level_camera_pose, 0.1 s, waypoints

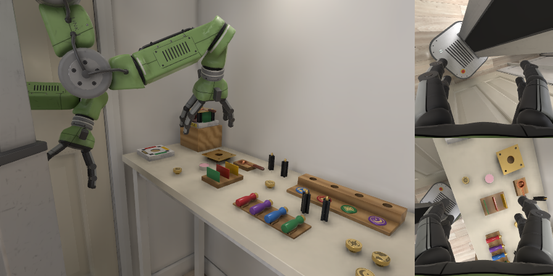R 0 176 789, -8 92 37, 92 -7 38, 124, tips 18 -70 147, 18 70 147, -18 70 147, -18 -70 147. L -396 319 705, -19 85 -49, -81 -41 -41, 126, tips 18 74 147, 18 -74 147, -18 -74 147, -18 74 147. Base. Camera 370, 0 27 96, 100 -1 0
R500544447492592537592493538124t500500500i500500500m500500500r500500500 L401580426481585451419459459126t500500500i500500500m500500500r500500500 B500500500

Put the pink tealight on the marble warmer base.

R500548452493593536592492538109t500509500i500491500m500491500r500509500
